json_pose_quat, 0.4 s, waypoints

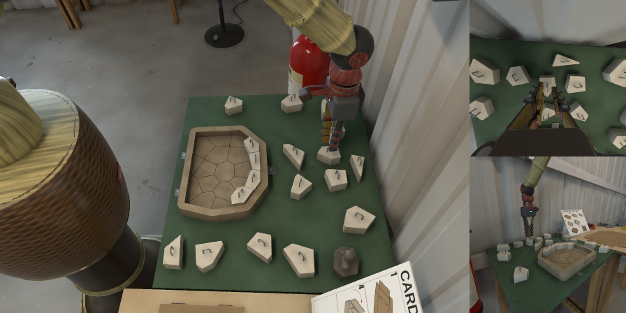R 745 -62 77, 0 0 -100, -18 -98 0, 18. Base. Camera 436 -567 780, 7 60 -80, 97 -23 -9
{"arm": {"position": [0.745, -0.062, 0.077], "rotation": [0.001, 0.996, -0.092, -0.001], "gripper": 0.018}, "base": [0.000, 0.000, 0.000]}

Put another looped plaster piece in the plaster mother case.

{"arm": {"position": [0.745, -0.061, 0.066], "rotation": [0.001, 0.996, -0.092, -0.002]}}
